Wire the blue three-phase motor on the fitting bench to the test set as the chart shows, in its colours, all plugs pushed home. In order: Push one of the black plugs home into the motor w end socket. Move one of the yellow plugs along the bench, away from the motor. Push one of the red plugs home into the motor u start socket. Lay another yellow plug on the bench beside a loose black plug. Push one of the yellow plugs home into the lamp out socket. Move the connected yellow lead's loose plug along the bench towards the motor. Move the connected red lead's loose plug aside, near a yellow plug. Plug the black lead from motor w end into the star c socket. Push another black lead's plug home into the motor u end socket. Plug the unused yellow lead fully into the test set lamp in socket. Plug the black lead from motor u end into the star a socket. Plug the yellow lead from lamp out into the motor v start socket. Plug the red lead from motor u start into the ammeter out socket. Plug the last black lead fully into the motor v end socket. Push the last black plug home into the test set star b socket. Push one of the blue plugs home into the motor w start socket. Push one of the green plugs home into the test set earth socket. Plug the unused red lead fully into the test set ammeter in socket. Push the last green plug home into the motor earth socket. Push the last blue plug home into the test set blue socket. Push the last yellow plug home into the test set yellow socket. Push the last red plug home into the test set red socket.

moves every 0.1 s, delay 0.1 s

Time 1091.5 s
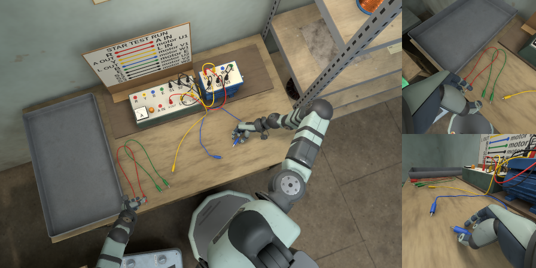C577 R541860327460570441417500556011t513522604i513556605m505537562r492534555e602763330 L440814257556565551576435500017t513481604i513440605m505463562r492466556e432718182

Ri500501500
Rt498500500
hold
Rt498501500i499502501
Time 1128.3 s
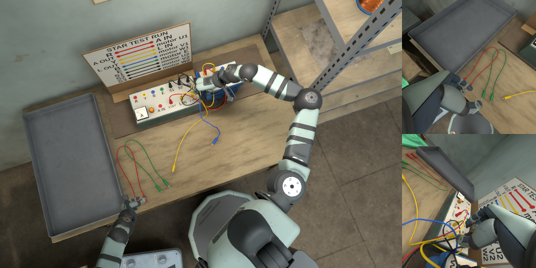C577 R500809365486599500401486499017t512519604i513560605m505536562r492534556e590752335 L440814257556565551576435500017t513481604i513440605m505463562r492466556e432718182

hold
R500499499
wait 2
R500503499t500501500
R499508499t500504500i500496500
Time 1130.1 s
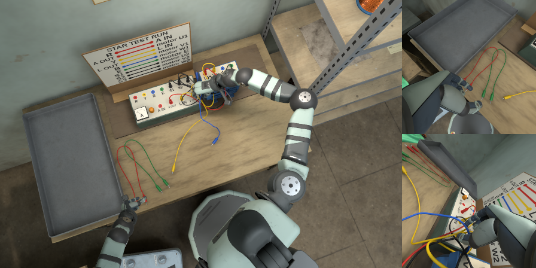C577 R498820366486599500401486499010t513523605i513555606m506536563r492534556e587756336 L440814257556565551576435500017t513481604i513440605m505463562r492466556e432718182

Rt500505500i500494500
Rt500504500i500495500
Rt500504500i501494500
Rt500504500i501494500
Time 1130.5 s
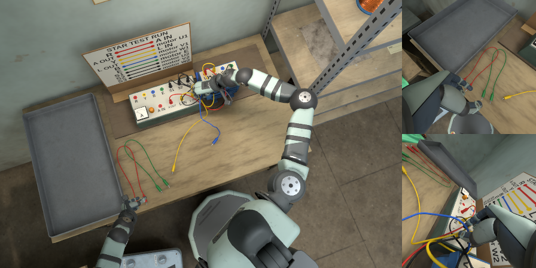C577 R498820366486599500401486499001t513529604i513548606m506536563r492534556e587756336 L440814257556565551576435500017t513481604i513440605m505463562r492466556e432718182

Rt500504500i501494499
Rt500504500
Rt500505500i501496499
Ri500497499
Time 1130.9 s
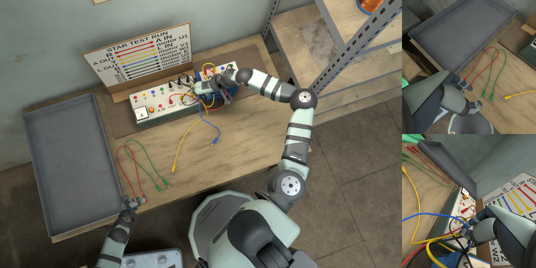C577 R498820366486599500401486499000t513532605i514543605m506536563r492534556e587756336 L440814257556565551576435500017t513481604i513440605m505463562r492466556e432718182

Rt500506500
Rt500507499i501495498
Ri500497499
Rt501510496i502491497m500500498r500500498
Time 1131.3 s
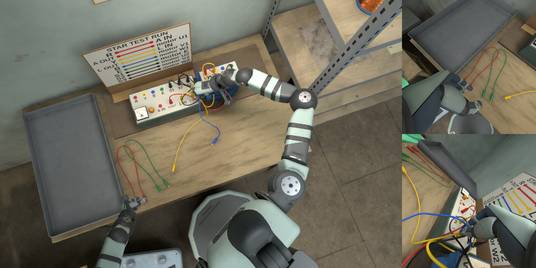C577 R498820366486599500401486499000t512535606i514544605m506536563r492534556e587756336 L440814257556565551576435500017t513481604i513440605m505463562r492466556e432718182

R500498499t502517494i503485494m500500497
R500492502t502517493i503482493r500500497
R501484505500500501500m500500497
R501475508500500503500m500500497r500500498
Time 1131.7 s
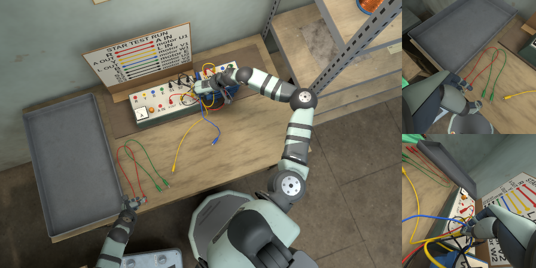C577 R498818367486599500401486499000t512536605i514543605m506536560r492534553e587755336 L440814257556565551576435500017t513481604i513440605m505463562r492466556e432718182

R502470510500500506500r500500498
R502468510500500508500m500500497r500500498
R503471509500500508500r500500498
R502483504500500505500m500500497r500500498
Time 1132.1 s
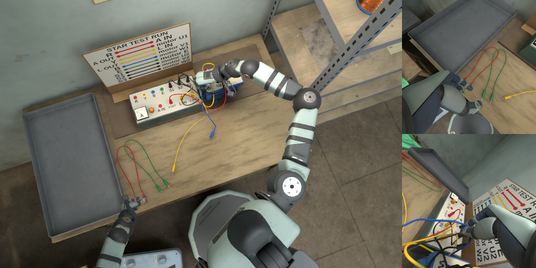C577 R498806372477597500403477499000t512536605i515542605m506537556r492534551e589753335 L440814257556565551576435500017t513481604i513440605m505463562r492466556e432718182

Rr500500498
Rm500501498r500501498
Rr500501498
Rm500501499
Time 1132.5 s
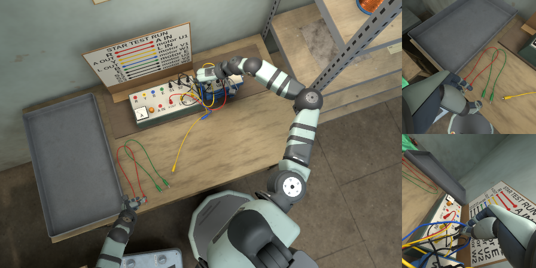C577 R498803372474597500403474499000t512536605i515542605m506537554r492535548e590752335 L440814257556565551576435500017t513481604i513440605m505463562r492466556e432718182

Rr500501499
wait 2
R501486503500500504500
R502472507500500508500
R503467508500500510500
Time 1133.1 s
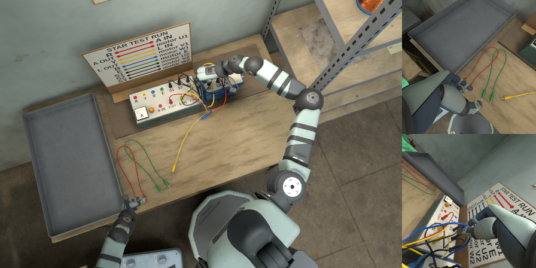C577 R498799374470595500405470499000t512536605i515542605m506538553r492536547e591752335 L440815257556565551576435500017t513481604i513440605m505463562r492466556e432718182

R502466506500499510500
R502467506500499510500
R502467505500500510500
R502467504500500510500
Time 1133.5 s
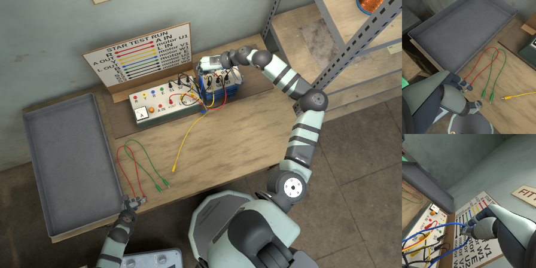C577 R499785377456590499410456498000t512536605i515542605m506538553r492536547e594751334 L440814257556565551576435500017t513481604i513440605m505463562r492466556e432718182

R502467504499500509500
R501466504500500510500e500501500
R501469502500500509500e500501500
R502482500500500505500e499501500
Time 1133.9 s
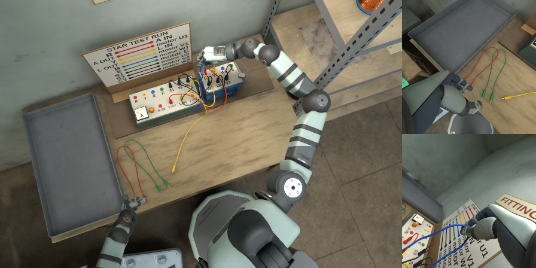C577 R499770380443582499418443499000t512536605i515542605m506538553r492536547e596750333 L440815257556565551576435500017t513481604i513440605m505463562r492466556e432718182

R501493499500499502500
hold
R499499498
hold
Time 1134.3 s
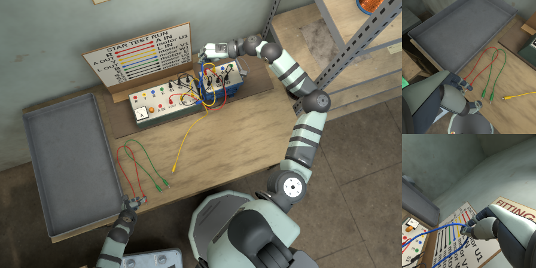C577 R499767380441580498420441498000t512536605i515542605m506538553r492536547e596750333 L440814257556565551576435500017t513481604i513440605m505463562r492466556e432718182

hold
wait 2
R501491500500500502500
R501482502500500505500
R501476504500500507500
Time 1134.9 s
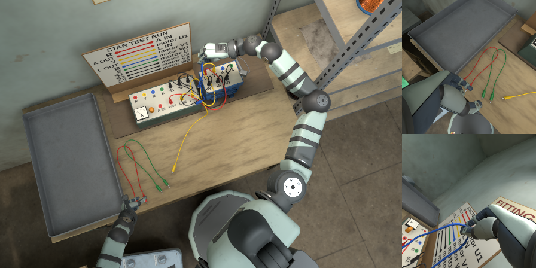C577 R499766380440580498420440498000t512536605i515542605m506538553r492536547e596750333 L440814257556565551576435500017t513481604i513440605m505463562r492466556e432718182

R501473505500500507500
R501471504500500507500
R501471504500500508500
R502473504500500507500
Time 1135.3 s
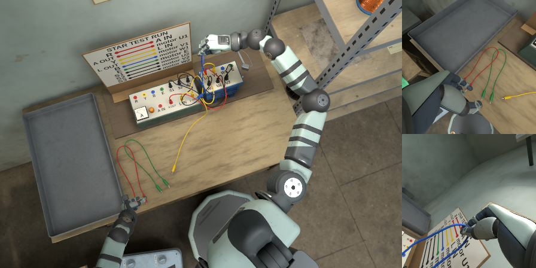C577 R499755383432573498427432499000t512536605i515542605m506538553r492536547e595749333 L440814257556565551576435500017t513481604i513440605m505463562r492466556e432718182

R501476504500500506500
R501479503500500506500
R501483502500500505500
R501490500
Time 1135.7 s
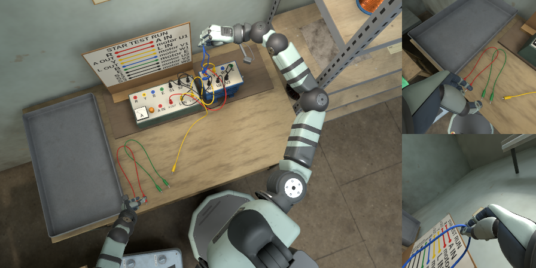C577 R499744385425566498434425499000t512536605i515542605m506538553r492536547e593748334 L440814257556565551576435500017t513481604i513440605m505463562r492466556e432718182

hold
hold
hold
hold
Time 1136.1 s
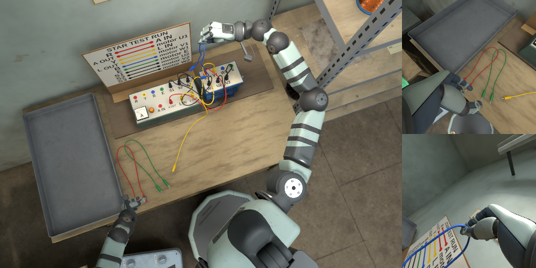C577 R500742386423564498436423499000t512536605i515542605m506538553r492536547e593747334 L440814257556565551576435500017t513481604i513440605m505463562r492466556e432718182

hold
hold
R500499497
hold
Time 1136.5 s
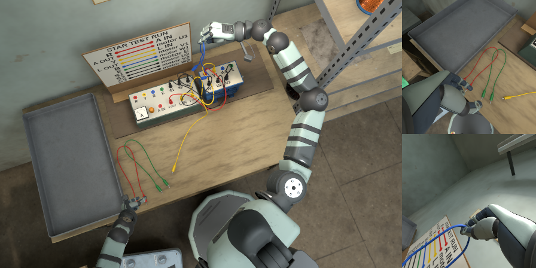C577 R500742386423564498436423499000t512536605i515542605m506538553r492536547e593747334 L440814257556565551576435500017t513481604i513440605m505463562r492466556e432718182

hold
hold
hold
hold
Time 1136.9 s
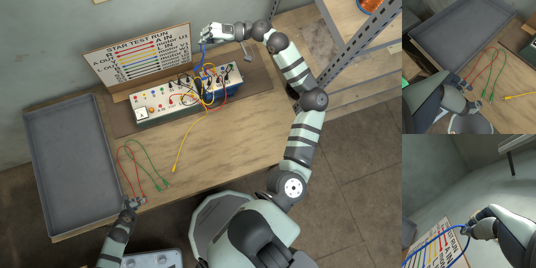C577 R499742386423564498436423499000t512536605i515542605m506538553r492536547e593747334 L440814257556565551576435500017t513481604i513440605m505463562r492466556e432718182

hold
hold
hold
hold
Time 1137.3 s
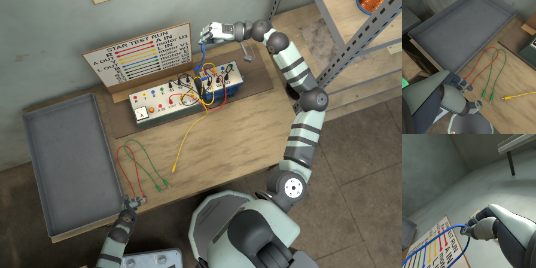C577 R499742386423564498436423499000t512536605i515542605m506538553r492536547e593747334 L440814257556565551576435500017t513481604i513440605m505463562r492466556e432718182

hold
hold
hold
hold
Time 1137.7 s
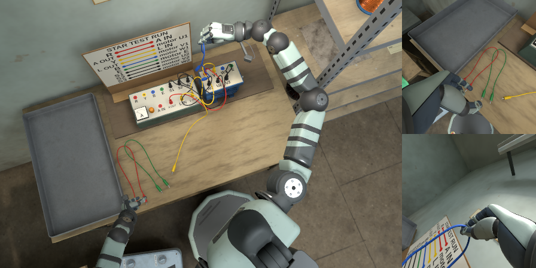C577 R499742386423564498436423499000t512536605i515542605m506538553r492536547e593747334 L440814257556565551576435500017t513481604i513440605m505463562r492466556e432718182

hold
hold
hold
hold
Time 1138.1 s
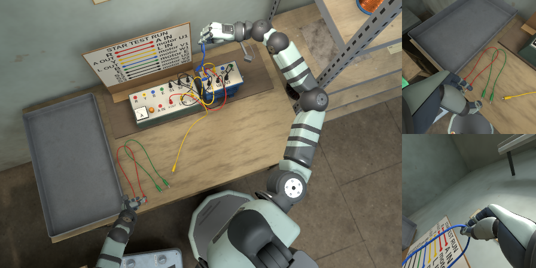C577 R499742386423564498436423499000t512536605i515542605m506538553r492536547e593747334 L440814257556565551576435500017t513481604i513440605m505463562r492466556e432718182

R503497490
R506495480
R511493469501497498500
R514492461503494495500
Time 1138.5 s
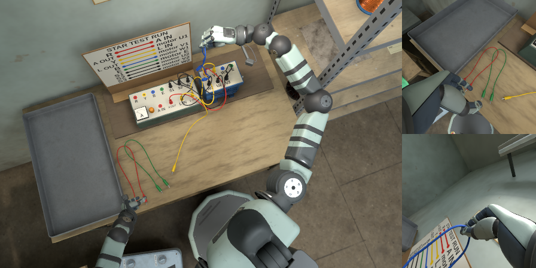C577 R501741380424565498435424498000t512536605i515542605m506538553r492536547e596748332 L440815257556565551576435500017t513481604i513440605m505463562r492466556e432718182

R515494458503492493500
R515497458503491492500
R516500460503491492500
R517502460503491492500
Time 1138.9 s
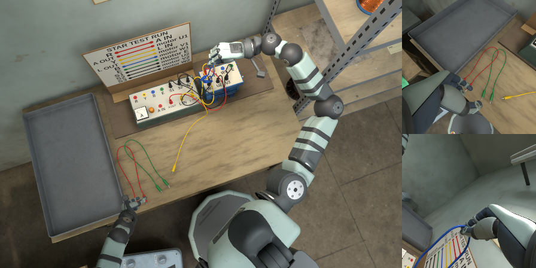C577 R508739363431572492429431487000t512536605i515542605m506538553r492536547e604748328 L440814257556565551576435500017t513481604i513440605m505463562r492466556e432718182

R518504460503491492500
R519507461503490492500
R519510462503490492500
R519513463503491492500
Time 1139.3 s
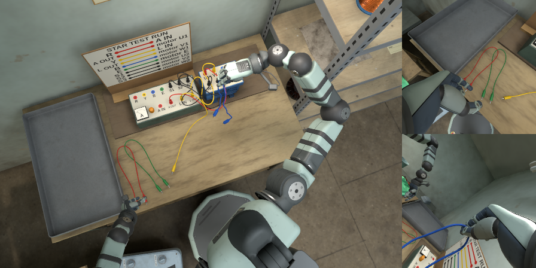C577 R516743346442580487424441474000t512536605i515542605m506538553r492536547e610749325 L440814257556565551576435500017t513481604i513440605m505463562r492466556e432718182

R519517465503491492500
R518520467503490492500
R517523469503490492500
R517525471503491492500
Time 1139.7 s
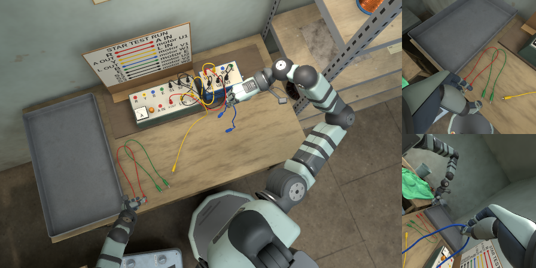C577 R524751331454587483422451460000t512536605i515542605m506538553r492536547e615752322 L440814257556565551576435500017t513481604i513440605m505463562r492466556e432718182

R516528473503491491500
R514531475503490491500
R512535478503490492500
R510536482503491493500
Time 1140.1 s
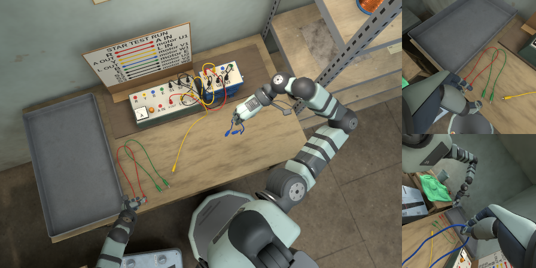C577 R531764320468593482424463447000t512536605i515542605m506538553r492536547e618755319 L440814257556565551576435500017t513481604i513440605m505463562r492466556e432718182

R508535486503492493500
R506532490503493493500
R503525493502495495500
R501518496
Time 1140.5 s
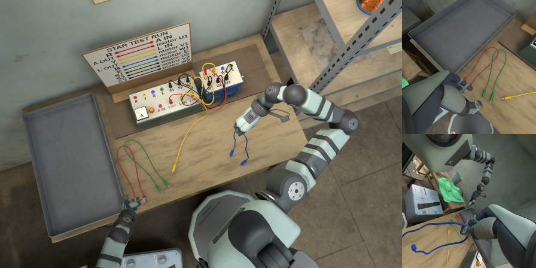C577 R535780315479596483427473437000t512536605i515542605m506538553r492536547e619756318 L440814257556565551576435500017t513481604i513440605m505463562r492466556e432718182

R501509497
R501502498
hold
hold
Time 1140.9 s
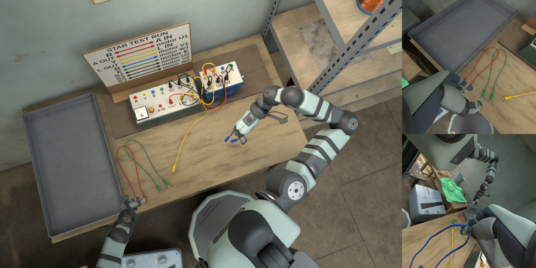C577 R535783314480597483427474436000t512536605i515542605m506538553r492536547e620757317 L440814257556565551576435500017t513481604i513440605m505463562r492466556e432718182

hold
hold
hold
R501499499
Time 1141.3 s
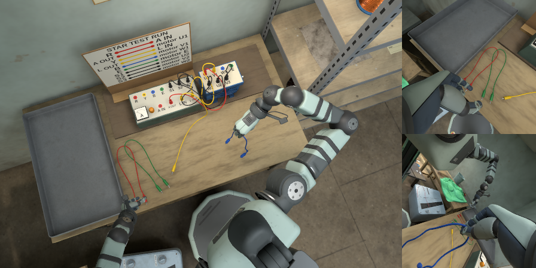C577 R535783314480597483427474436000t512536605i515542605m506538553r492536547e619757317 L440814257556565551576435500017t513481604i513440605m505463562r492466556e432718182

hold
R500499499
hold
hold
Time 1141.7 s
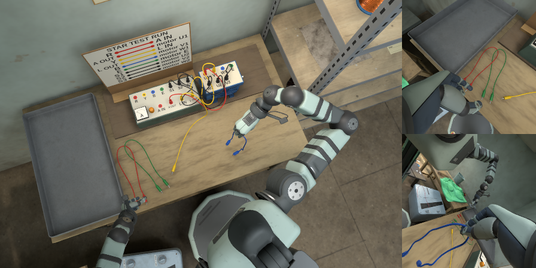C577 R535783314480597483427474436000t512536605i515542605m506538553r492536547e619757317 L440814257556565551576435500017t513481604i513440605m505463562r492466556e432718182

hold
hold
hold
hold
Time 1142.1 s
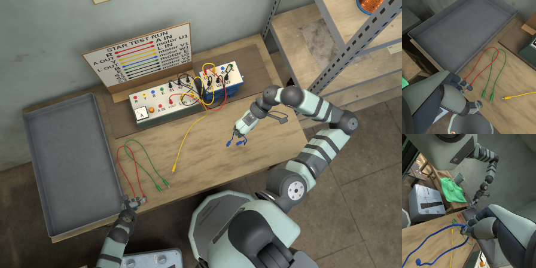C577 R535783314480597483427474436000t512536605i515542605m506538553r492536547e619757318 L440814257556565551576435500017t513481604i513440605m505463562r492466556e432718182

hold
hold
hold
hold
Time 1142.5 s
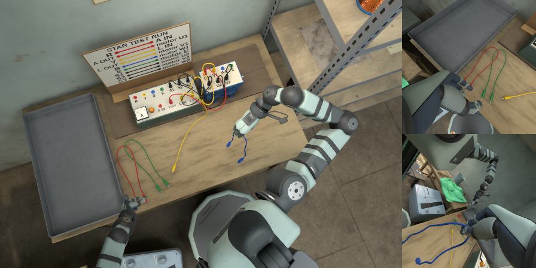C577 R535783314480597483427474436000t512536605i515542605m506538553r492536547e619757318 L440814257556565551576435500017t513481604i513440605m505463562r492466556e432718182

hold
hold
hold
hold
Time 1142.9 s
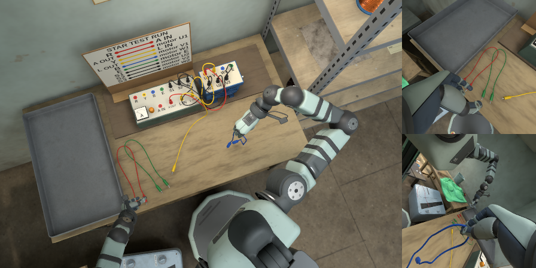C577 R535783314480597483427474436000t512536605i515542605m506538553r492536547e619757318 L440814257556565551576435500017t513481604i513440605m505463562r492466556e432718182

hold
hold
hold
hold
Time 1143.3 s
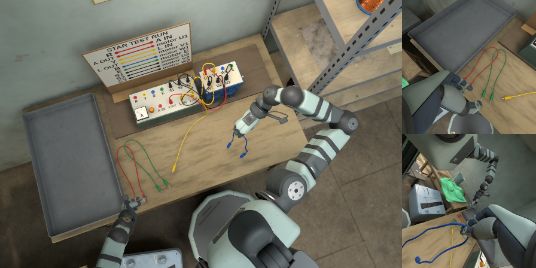C577 R535783314480597483427474436000t512536605i515542605m506538553r492536547e619757318 L440814257556565551576435500017t513481604i513440605m505463562r492466556e432718182

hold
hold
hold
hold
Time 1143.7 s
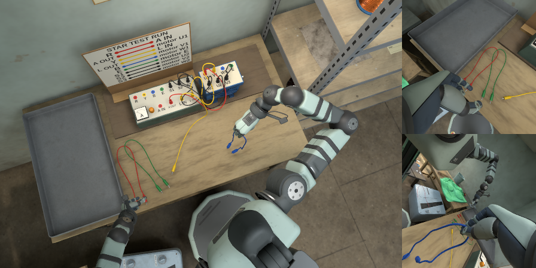C577 R535783314480597483427474436000t512536605i515542605m506538553r492536547e619757318 L440814257556565551576435500017t513481604i513440605m505463562r492466556e432718182

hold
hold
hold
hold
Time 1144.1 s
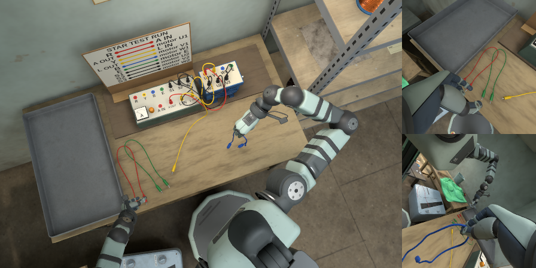C577 R535783314480597483427474436000t512536605i515542605m506538553r492536547e619757317 L440814257556565551576435500017t513481604i513440605m505463562r492466556e432718182

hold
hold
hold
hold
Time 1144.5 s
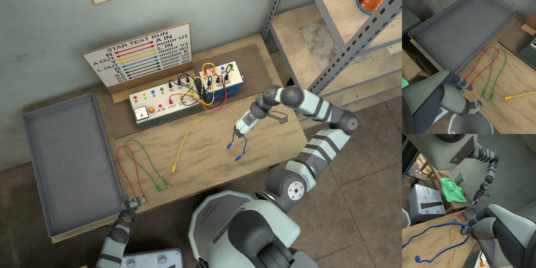C577 R535783314480597483427474436000t512536605i515542605m506538553r492536547e619757317 L440814257556565551576435500017t513481604i513440605m505463562r492466556e432718182

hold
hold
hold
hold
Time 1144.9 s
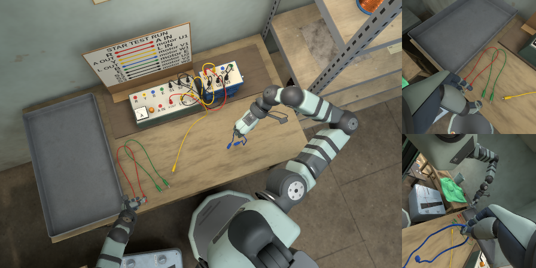C577 R535783314480597483427474436000t512536605i515542605m506538553r492536547e619757318 L440814257556565551576435500017t513481604i513440605m505463562r492466556e432718182

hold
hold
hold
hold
